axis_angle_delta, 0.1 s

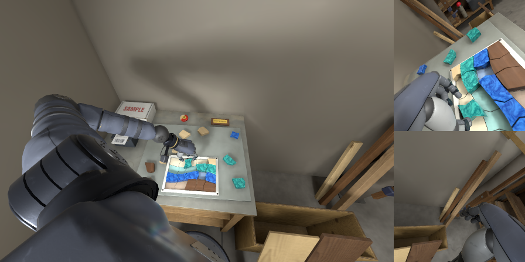R 488 -363 438, 0 0 -100, 100 0 0, 96, tips 15 -12 123, 21 106 124, 4 106 125, -13 107 122, -28 104 102. L 372 327 63, 0 0 -100, -71 71 0, 25, tips 15 -20 124, 15 -74 125, 7 -44 74, -10 -41 66, -21 -39 60. Head 40 50. Camera 109 50 736, 49 41 -77, 64 -77 0

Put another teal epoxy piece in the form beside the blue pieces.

right position: 0.0 0.0 0.0
left position: 0.0 -0.1 -0.7; rotation: 0.00 0.01 1.00 0.5; thumb: 0.0 0.0 0.0; index: 0.0 0.0 -0.1; middle: 0.0 0.0 0.0; ring: 0.0 0.0 0.0; little: 0.0 -0.1 0.0
